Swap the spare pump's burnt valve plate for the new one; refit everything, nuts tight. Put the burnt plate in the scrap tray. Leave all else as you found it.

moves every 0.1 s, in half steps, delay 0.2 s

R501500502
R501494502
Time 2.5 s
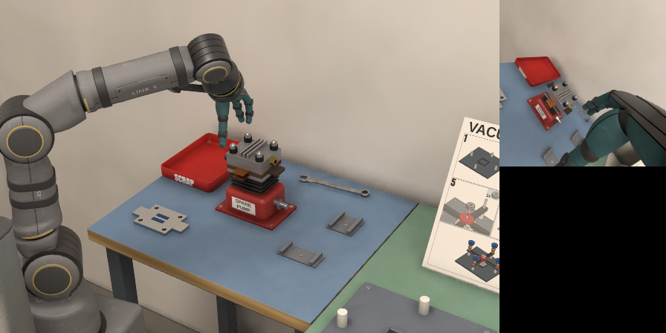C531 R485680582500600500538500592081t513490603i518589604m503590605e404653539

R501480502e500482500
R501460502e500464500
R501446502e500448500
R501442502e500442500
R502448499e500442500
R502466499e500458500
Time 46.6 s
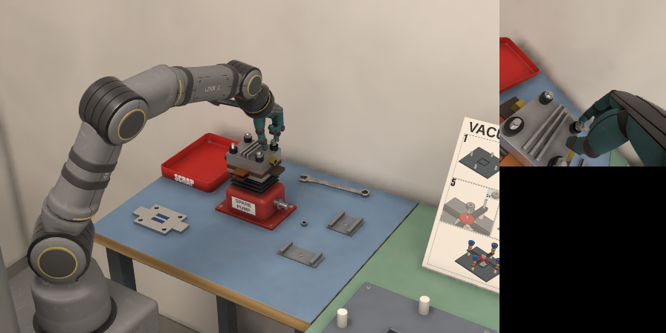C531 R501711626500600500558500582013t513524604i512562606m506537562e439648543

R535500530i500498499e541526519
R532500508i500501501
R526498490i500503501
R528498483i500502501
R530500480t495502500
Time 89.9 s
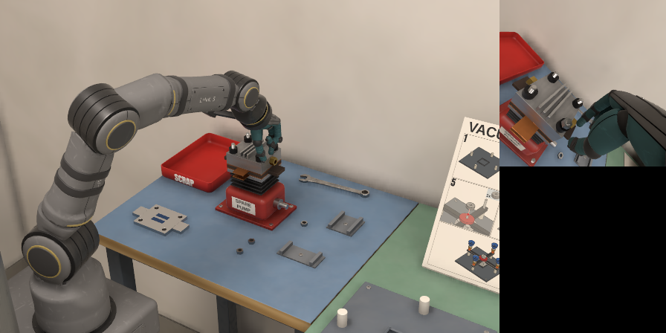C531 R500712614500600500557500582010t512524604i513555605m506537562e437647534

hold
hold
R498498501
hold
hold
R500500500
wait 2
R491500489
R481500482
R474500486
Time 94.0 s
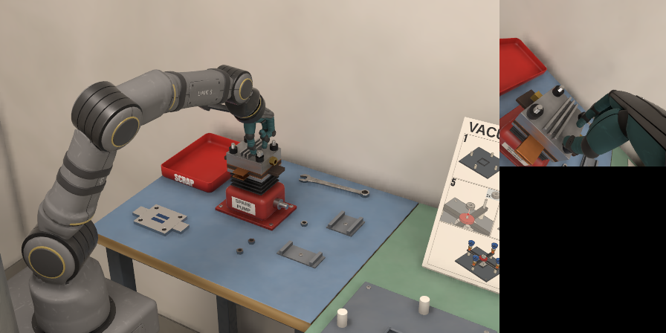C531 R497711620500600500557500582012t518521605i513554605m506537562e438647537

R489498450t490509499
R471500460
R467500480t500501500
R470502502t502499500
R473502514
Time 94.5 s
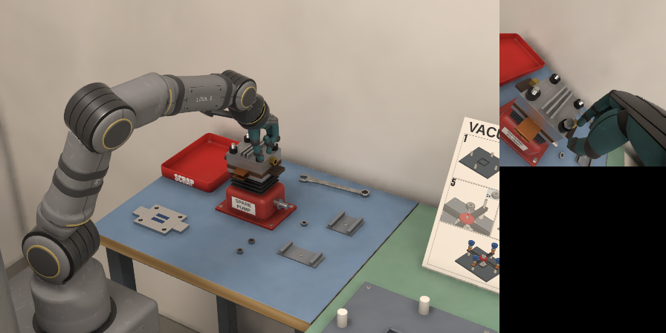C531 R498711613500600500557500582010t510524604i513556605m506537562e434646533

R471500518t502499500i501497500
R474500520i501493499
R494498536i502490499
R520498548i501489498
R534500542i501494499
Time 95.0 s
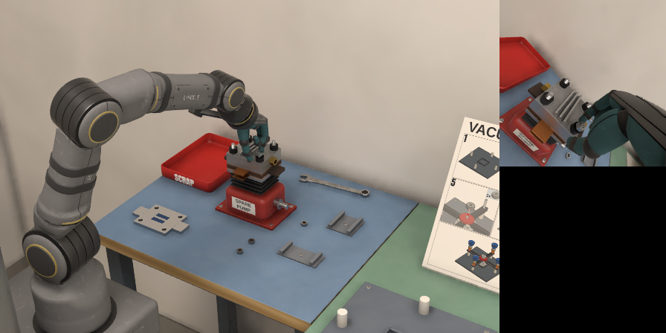C531 R493711615500600500557500582014t512523604i512562606m506537562e430644535

R534502522i500501500
R530502498
R527500486
R529500482t496501500
R529500476
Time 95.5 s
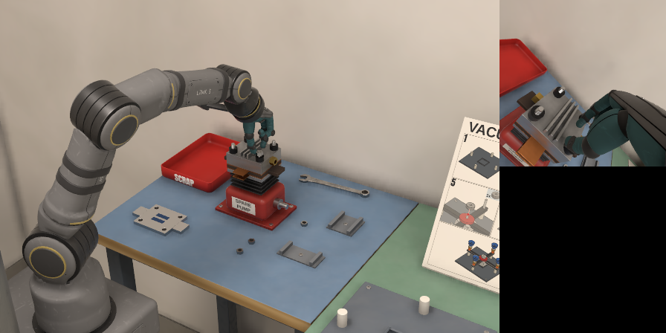C531 R496711621500600500557500582011t516522604i513554605m506537562e438647537

R511500460t490503500
R491500447e463484471
R471500460t493507498
R468500482t500502499
R470500502t502500500
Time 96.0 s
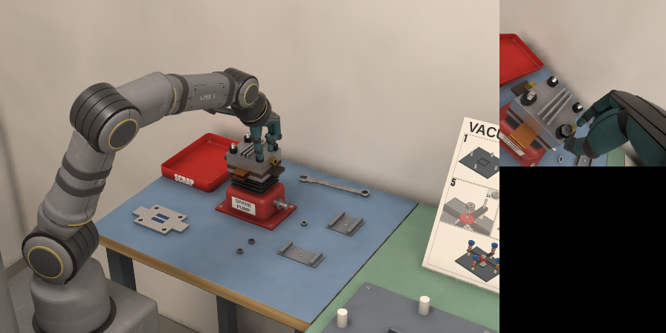C531 R499711615500600500557500582012t512522605i513555605m506537562e436647534

R473502514
R471500518
R473500523i501494499
R493498538i502490499
R520498548i501490499
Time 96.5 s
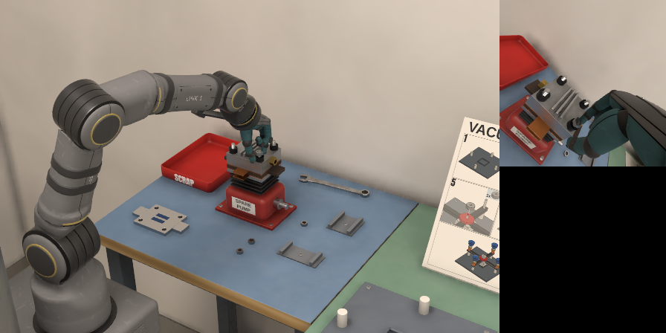C531 R494711614500600500558500582014t512523604i511563606m506537562e431644534

R533500540
R535502519i499500500
R530502498i500502500
R529500487
R529500482i500502500
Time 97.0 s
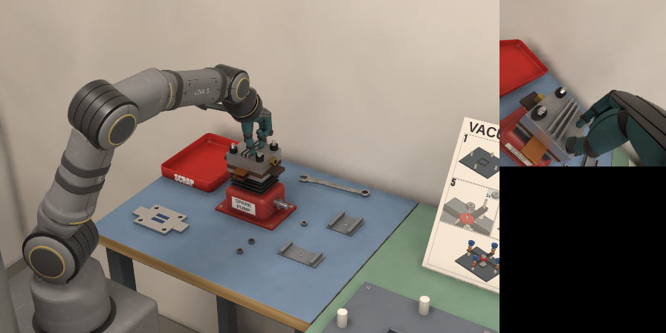C531 R496711621500600500557500582010t513523605i513553605m506537562e437647537

R527500477t493502499
R511500460
R490500448
R473500460t492508498
R467500480t499502500
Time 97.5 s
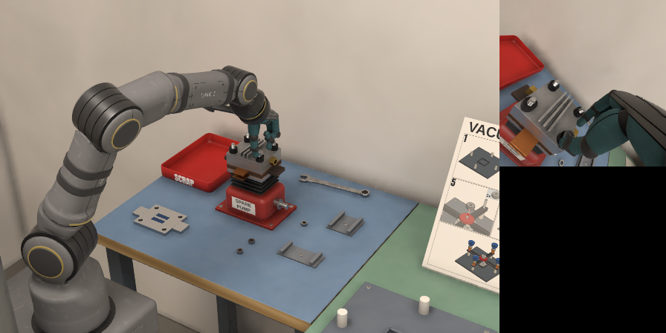C531 R499711617500600500557500582016t516518605i513555605m506537562e438647535

R472502502t501500500
R475502513i500499500
R471502518
R471500519501502502500i501493499
R482500528498516501500i502490499
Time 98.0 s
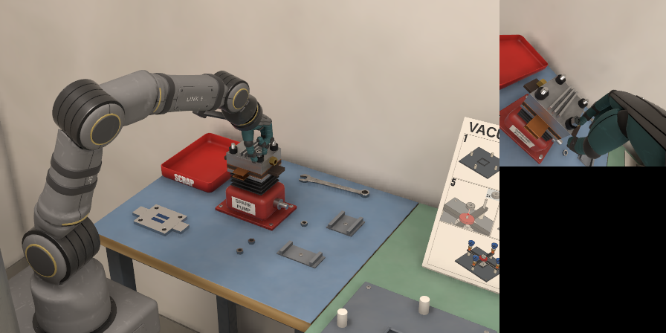C531 R495711613500600500558500582013t512524604i512561606m506537562e431644534

R501500530500532500500i502489499
R522498519500546500500
R532496503500548500500i499500500
R529496491500538500500i499503500
hold
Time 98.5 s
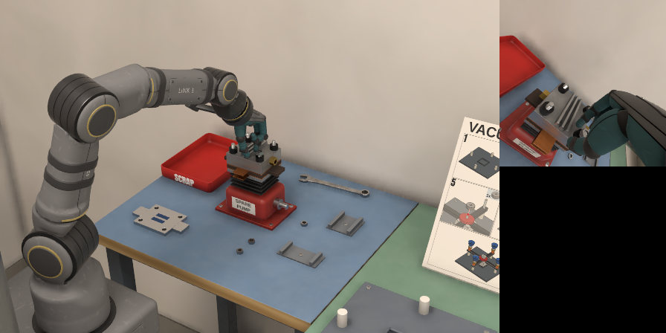C531 R493711618500600500567500574009t512523604i513552605m506537562e429644539

hold
hold
hold
hold
Rt501504500i501496500
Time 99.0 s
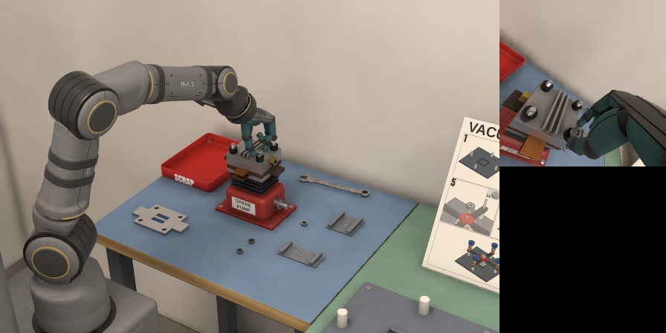C531 R496711617500600500579500562010t512524604i513555605m506537562e429644540

hold
Ri500496500
Rt500503500i500496500
Rt500503500i500496500
Rt500498500
Rt500503499i500497499
Rt501507498i501493497m500500498
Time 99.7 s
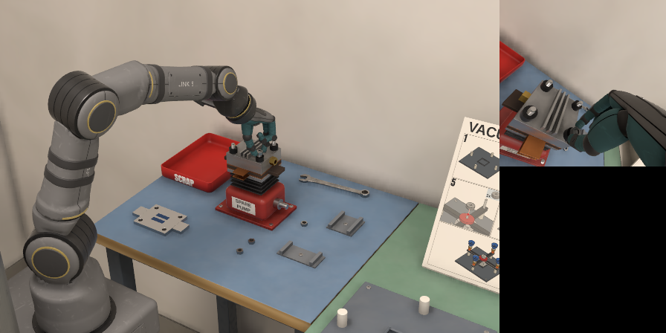C531 R496711617500600500579500562004t513527604i513551606m506537562e429644540

Rt501511497i502491497m500500497
hold
Rt501511497m500500497
Ri501490496m500500497
hold
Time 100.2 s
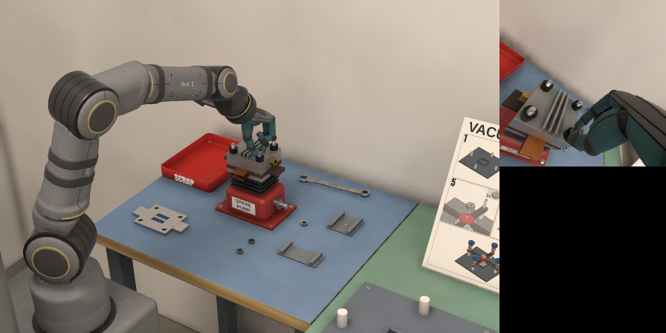C531 R496711617500600500579500562003t513528604i514549605m506537560e429644540

Rm500500497
R500500500500492500500
R500500500500476500500
R500498500500462500500m500500498
R502498499500454500500e536512468
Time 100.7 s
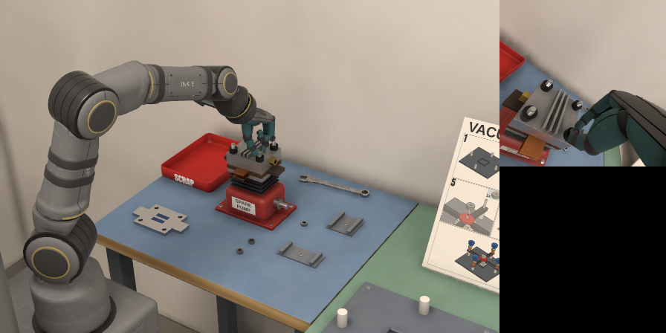C531 R496711617500600500578500562002t513528604i513549605m506537556e429644540

R502498499500450500500
R502496499500448500500m500501498
R502494499503448501500
R500494500503448501500
R502494499503452501500
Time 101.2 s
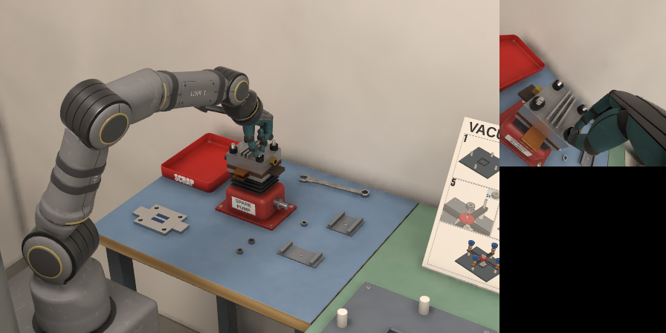C531 R496711617500600499557501582002t513528604i513549605m506537554e435646535

R503492501500454500500
R503490501500462500500
R500486500500472500500
R496482495500482500500
R487474486
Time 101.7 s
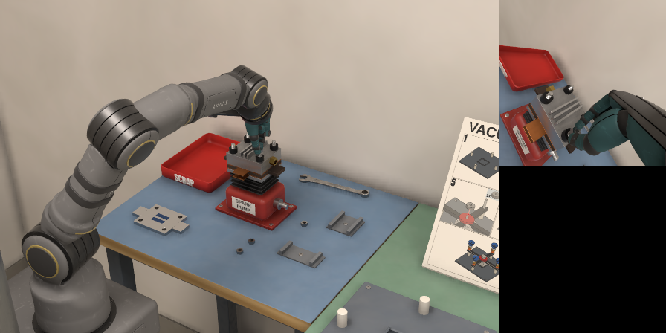C531 R496709617500600500528500596003t513528604i513549605m506538553e445652529

R470474467
R449480444
R435504428501502502500
R434540427
R444578440499502503500
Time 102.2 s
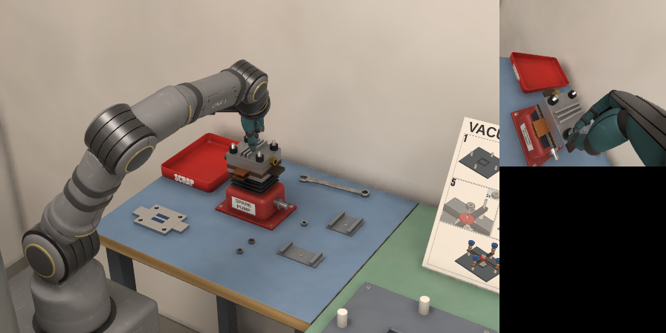C531 R493705613501600500520500598003t513528604i513549605m506538552e443651524

R462606460
R478624475
R487632486498502501500
R489632490
R489628490
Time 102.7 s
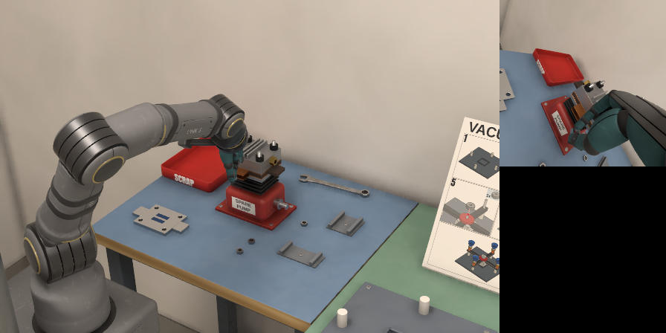C531 R483719602500600500521500598003t513528604i513549605m506538552e435650515

R491616491
R492602493
R496580495
R497560497
R499538498
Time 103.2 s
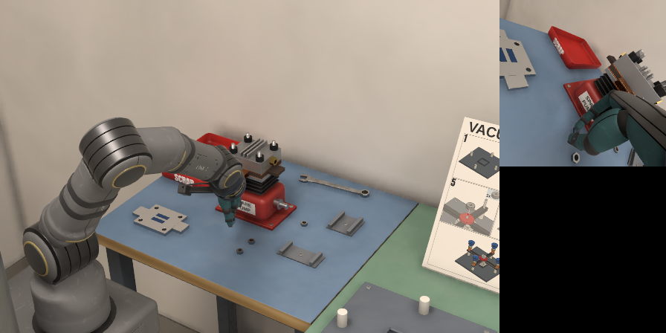C531 R481743600499600500522500598003t513528604i513549605m506538552e444653518

hold
R500508500
hold
hold
hold
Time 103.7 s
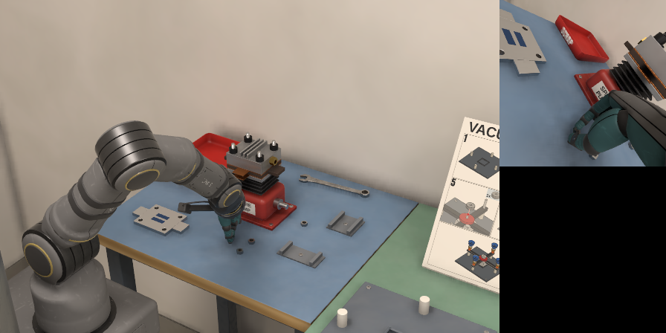C531 R480751599500600500522500597003t513528604i513549605m506538552e448655520

Rt501505499i501495499
Rt501500500i500499500
Rt500499500i500501500
Rt500498500i500501500
Rt500498500i500502500
Rt500498500i500503500
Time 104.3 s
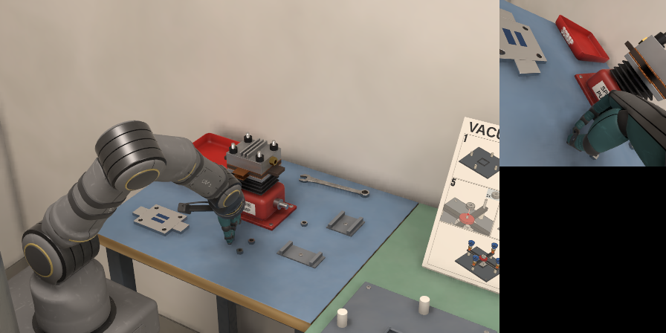C531 R480751599500600500522500597005t513526604i513550605m506538552e448655520

Rt500495500i500506500m500499504
Rt500496500m500499503
Rm500499506
Rm500500505
Rm499500505
